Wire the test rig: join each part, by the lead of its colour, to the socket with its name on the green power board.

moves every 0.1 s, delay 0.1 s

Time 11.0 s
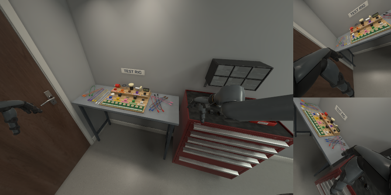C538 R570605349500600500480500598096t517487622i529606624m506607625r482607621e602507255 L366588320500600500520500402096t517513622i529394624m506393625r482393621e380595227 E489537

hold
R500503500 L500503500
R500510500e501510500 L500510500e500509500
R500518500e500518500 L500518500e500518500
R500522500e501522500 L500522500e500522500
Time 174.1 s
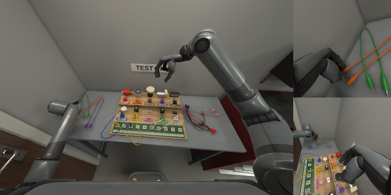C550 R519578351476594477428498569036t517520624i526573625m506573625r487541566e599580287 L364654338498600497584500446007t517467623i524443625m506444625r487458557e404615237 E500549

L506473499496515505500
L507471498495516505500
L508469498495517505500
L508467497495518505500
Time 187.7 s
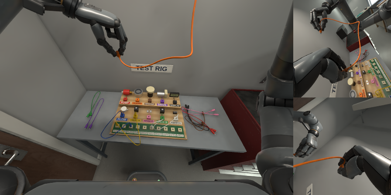C550 R525500347454571554433433531004t516538624i525559625m506557625r486543557e601562293 L474541336518598505406519473007t517467624i524443624m506445624r486457556e384541277 E500549

R477463500514499503500 L522540514486489501500e510507515
R475463500514499503500 L524540515486488500500
R474463499514498503500 L526539515486488500500
R475467499513498503500 L524536514487489501500
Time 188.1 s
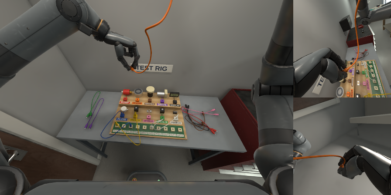C550 R515483347450556566435425515004t516538624i525559625m506557625r486543557e594554299 L484559341518597485412509454007t517467624i524443624m506445624r486457556e388545284 E500549

R477471499512499503500 L522532512489490501500
R483478499510499502500 L518524509492493500500
R489485499507499501500 L512516506495495500500
R494491499t503515495i499490497m500492496 L506509503498497500500
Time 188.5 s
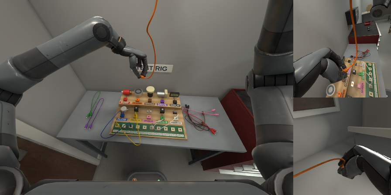C550 R506471347447544573437422502004t516538624i525559625m506557625r486543557e587548302 L493571345520594472418500443007t517467624i524443624m506445624r486457556e395550291 E500549

hold
hold
L500499500
Lm500507496
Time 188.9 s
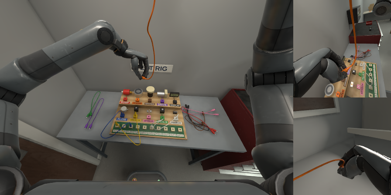C550 R505469347447543574438422500004t517538624i525559625m506557624r486543557e586547303 L494573346520594472419499441007t517467624i524443624m506445624r486457556e396551292 E500549

Lt500493498i500502499m500504498
Lt500501500i500499500m500500501
L500500499m500499500
Lt500502500i500498500m500498500
Lt500504500i501495500m500493500r500501502
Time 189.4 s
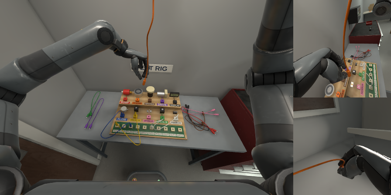C550 R505469347447542574438422500004t517538624i525559625m506557624r486543557e586547303 L494573346520594472419500441008t517468624i524443624m506445625r486457556e396551292 E500549

Lt500509500i501489500m500488500r500501505
Lt500512500i501486500m500485500r500501505
Lt500508500r500501505
Lr500501505
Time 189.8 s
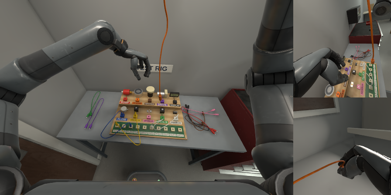C550 R505469347447542573438422500004t517538624i525559625m506557624r486543557e586547303 L494573346520594472419500441031t517478624i526430624m506431624r487458561e396551292 E500549

Lr500501505
Lm500499500
hold
hold
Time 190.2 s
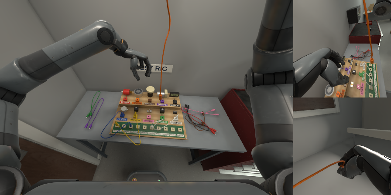C550 R505469347447542574438422500004t517538624i525559625m506557624r486543557e586547303 L494573346520594472419500441037t516480624i526427624m506427624r487459566e396551292 E500549

hold
hold
hold
L499502502
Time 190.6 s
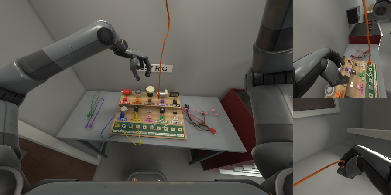C550 R505469347447542574438422500004t517538624i525559625m506557624r486543557e586547303 L494573346520594472419500441037t516480624i526427624m506427624r487459567e396551292 E500549

L496505506
L493509511
L491511513
L492511513
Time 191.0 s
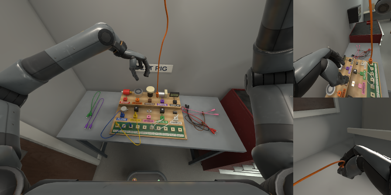C550 R505469347447542574438422500004t517538624i525559625m506557624r486543557e586547303 L492576350520594472419500441037t516480624i526427624m506427624r487459567e396552292 E500549

L493509511
L495506507
hold
hold
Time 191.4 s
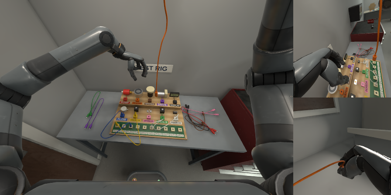C550 R505469347447542574438422500004t517538624i525559625m506557624r486543557e586547303 L489579353520594472419500441037t516480624i526427624m506427624r487459567e397554293 E500549

hold
hold
hold
hold
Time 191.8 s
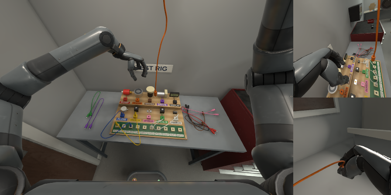C550 R505469347447542574438422500004t517538624i525559625m506557624r486543557e586547303 L489579353520594472419500441037t516480624i526427624m506427624r487459567e397554293 E500549

hold
hold
L506501492
L513503483e496497497
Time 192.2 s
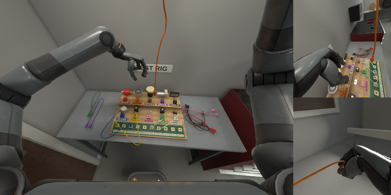C550 R505469347447542574438422500004t517538624i525559625m506557624r486543557e586547303 L490579353520594472419500441037t516480624i526427624m506427624r487459567e397554293 E500549

L518504475
L521504472500500499500
L520504474
L515504480
